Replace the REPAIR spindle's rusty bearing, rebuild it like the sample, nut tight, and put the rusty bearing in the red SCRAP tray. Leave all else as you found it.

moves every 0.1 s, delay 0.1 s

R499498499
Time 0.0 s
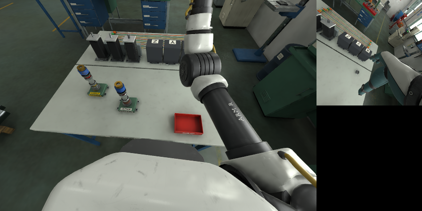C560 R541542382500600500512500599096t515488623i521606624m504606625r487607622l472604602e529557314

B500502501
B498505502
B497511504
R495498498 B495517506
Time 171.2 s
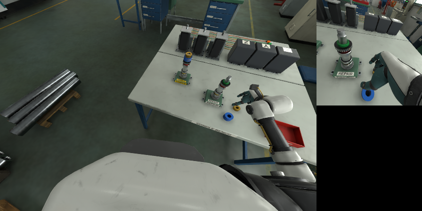C560 R621640339473593524567500575046t515505625i515589626m506544575r490540566l479539560e607602228

R497521471487500485500
R497521472487500486500
R497516478489500488500
R497511485492500492500
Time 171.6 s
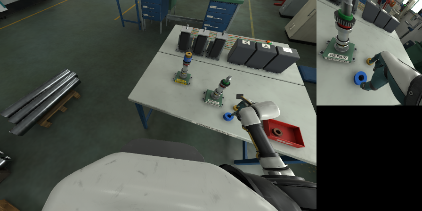C560 R621649326493599507567500574047t515504625i515589626m506544574r490540566l479539560e600609224

R498505493496500496500
hold
hold
R499499500
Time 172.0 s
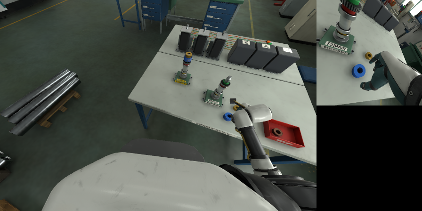C560 R621652322500600500567500575047t515504625i515589626m506544574r490540566l479539560e596613223

hold
Ri500501500m500500501
Rt500496500i502505500m499500511
Rt500490500i505511500m498510532
Rt500486499i506512500m499539547
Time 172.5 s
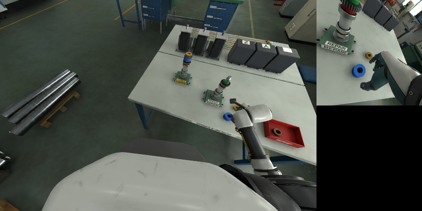C560 R621652322500600500567500575050t515502625i516592626m506543581r490540566l479539560e596613223

Rt500487498i506511498m501560538
Ri505506498m502545520
Rt500497499i503504499m502526502
Rm500512500
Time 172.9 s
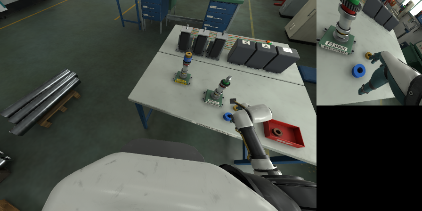C560 R621652322500600500567500575096t515488623i523605624m506597626r490540566l479539560e596613223

hold
Rm500505500
hold
R499501502t500516501i500488501m500488499
R499506504m500488500
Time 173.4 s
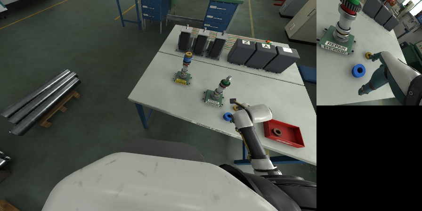C560 R621652322500600500567500575096t515488623i524606624m506606625r490540566l479539560e596613223

R499514507t500514501i500487500m500488500
R500522510i500496500
R500526510i500496500m500495500
R499526508m500496500
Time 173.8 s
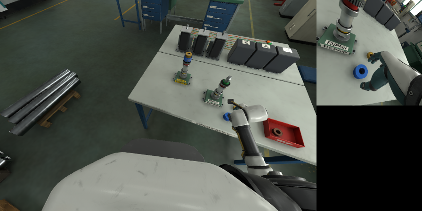C560 R622658324500600500567500575074t515504624i524592625m506593625r490540566l479539560e591617227

R499523504
R499518501i500499500
R499511500
R499504500
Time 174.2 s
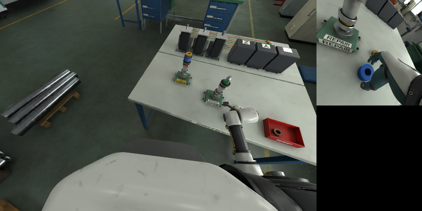C560 R622667326500600500567500575070t515504625i524590625m506589625r490540566l479539560e585621229

hold
hold
Rt500511500i500488500m500488500
hold
Rt500511500i500488500m500488500
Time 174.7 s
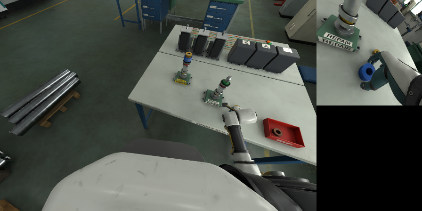C560 R622669326500600500567500575067t515506625i524588625m506587625r490540566l479539560e584622230

Rt500509500i500495500m500495500
Rt500503500i500498500m500498500
Rt501514498i499494499m500494498r500500497l500500498
Rt502525495i499488498m500488496l501500497
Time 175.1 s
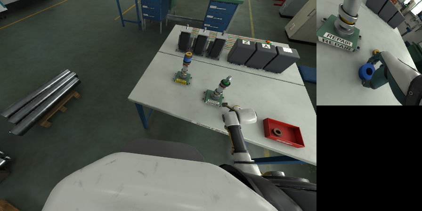C560 R622669326500600500567500575050t515513625i524578626m506578626r490540566l479539560e584622230

Rt502528494i499486498m500486496r500500497
Rt502529493i499484497m500484496r500500497l501501497
Rt502529493i498483497r500500497
Rr500500497l500500498
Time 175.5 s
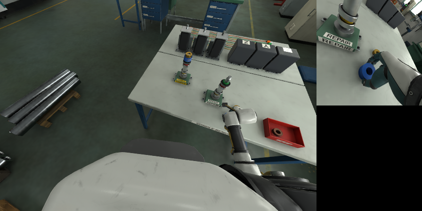C560 R622669326500600500567500575047t515515625i524577625m506577625r490540563l479539557e584622230

Rr500500497l500500498
hold
Rr500501497l500501498
hold
Rl500501498
R500499501r499501498l500501498
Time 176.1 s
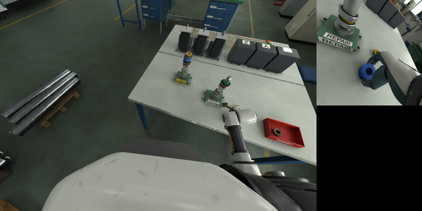C560 R622669326500600500567500575047t515515625i524577625m506577625r490541558l479541553e584622230

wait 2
Rt502530493r500502499
hold
R499498500
R499492500
R499483500
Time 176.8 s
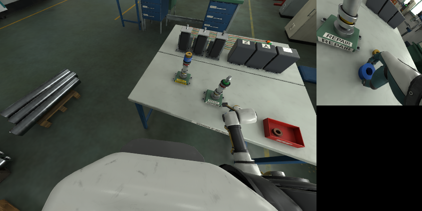C560 R622669327500600500567500575047t515515625i524577625m506577625r490543556l478542551e584622230

R498469502
R497458504
R496449508
R494446513
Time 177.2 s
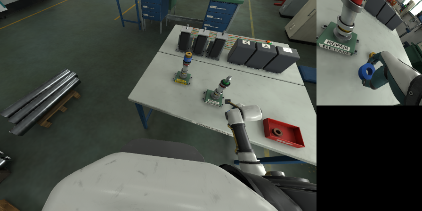C560 R622659327500600500567500574047t515515625i524577625m506577625r490543556l478542551e589619230

R492446518
R491446521
R490446523
R490446523
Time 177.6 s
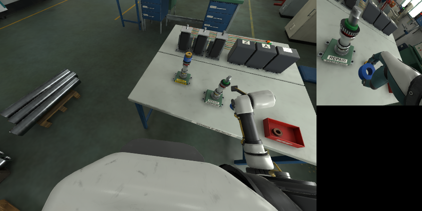C560 R619638333500600500567500574047t515515625i524577625m506577625r490543556l478542551e592616239

R490446524
R490447525
R488451529
R487457533
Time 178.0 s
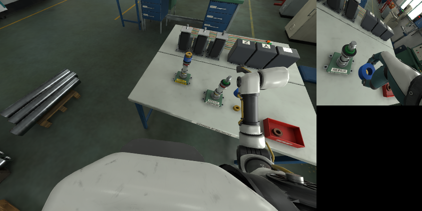C560 R616617343500600500567500575047t515515625i524577625m506577625r490543556l478542551e588614259

R484465539
R483475542
R483488540
R486499532
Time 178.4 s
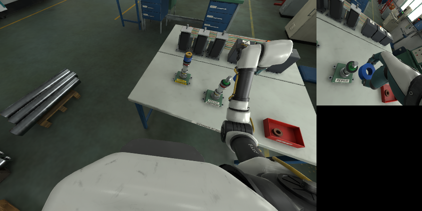C560 R611604357500600500567500575047t515515625i524577625m506577625r490543556l478542551e576608282

R492509519
R496512508
R499509500
hold
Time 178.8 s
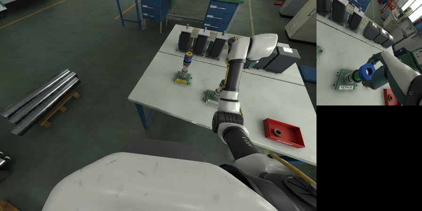C560 R607606367500600499567500575047t515515625i524577625m506577625r490543556l478542551e569605288

hold
R498497500
hold
R498500499
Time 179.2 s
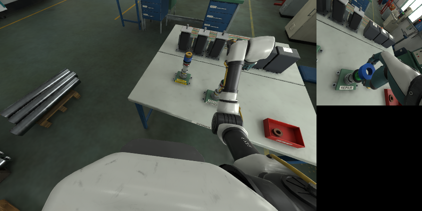C560 R607608367500600500567500575047t515515625i524577625m506577625r490543556l478542551e569606288

R499504498
R499508497
R499510498
R499512499
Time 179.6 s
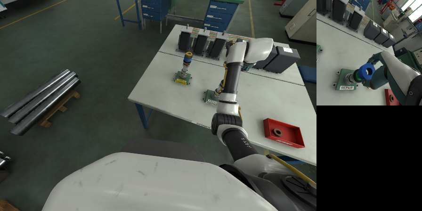C560 R607610367500600500567500575047t515515625i524577625m506577625r490543556l478542551e569607287

R499512499
R499512499
R498512499
R499514500
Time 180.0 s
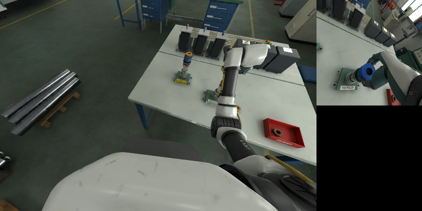C560 R607615367500600500567500574047t515514624i524576625m506576625r490543556l478542551e568609285

R499511500
R498507499t502516498i499493499m500493498
Rt500501500i500501500m500500501
Rt500498500i500502500m500502500
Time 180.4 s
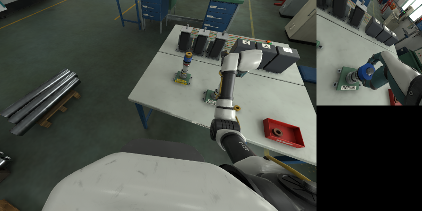C560 R607620367500600500567500575047t515514625i524576625m506576625r490543556l478542551e568611283

R499499500t500496500i500504500m500504500
Rt501491499i500510500m500510499r500499502l500499501
Rt501489500i500512500m500513500r500496504l501497503
Rt500494500i500508500m500509500r500499505l500498505
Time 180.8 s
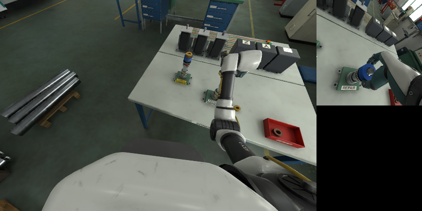C560 R607620367500600500567500575057t515509624i524581625m506581625r490543556l478541551e568611283

Rr500499503
R499497498t500502500r500500506l500500502
R499496498m500499500l501500502
R499496499r500499505
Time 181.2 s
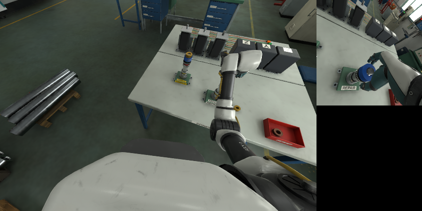C560 R607620367500600500567500575072t515503624i524589625m506590625r490541561l478539556e568611283

Rr500500502
Rl500500502
hold
Rl500500502
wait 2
R498498498
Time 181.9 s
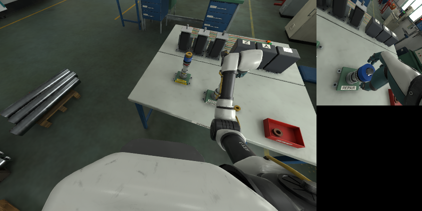C560 R607620367500600500567500575070t515504624i524589625m506589625r490540566l479539559e568611283

hold
hold
hold
R499491499
R499483499
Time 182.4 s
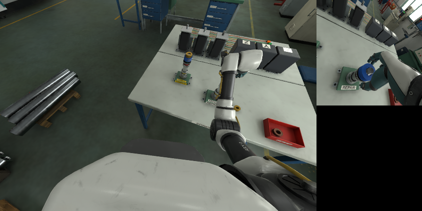C560 R607620366500600500567500575070t515504624i524589625m506589625r490540566l479539559e568611283

R499471499
R500464497t500505500i500495500m500495500
R508465492
R517474485t500505500
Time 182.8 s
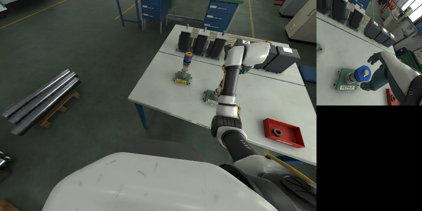C560 R607610366500600500567500574069t515504624i524588625m506588625r490540566l479539559e569607286

R529489476t500504500m500498500
R537502471t501513499i500494500m500494499r500500498l500500498
R540515468t500505500i500497500m500497500r500500499l501500500
R537523470t500498500i500501500m500501500r500500501l500500501
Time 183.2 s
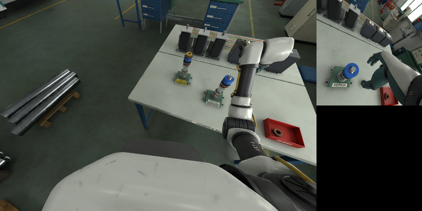C560 R618605358500600500567500574057t515512624i524583625m506583625r490540566l479539559e581606280

R530533475i500503500r500500501
R525541480r500500501
R520547484
R517549486
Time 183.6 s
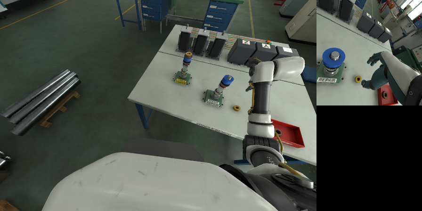C560 R631618349500600500567500575058t515510624i524583625m506584625r490540566l478539560e594608262

R516550486
R516548486
R515546487
R514543489
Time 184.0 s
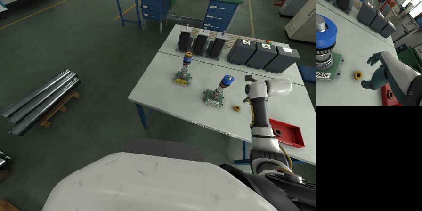C560 R638638343500600500567500575059t515510624i524584625m506584625r490540566l478539560e597610251

R510531492
R506520494
R502508497
hold
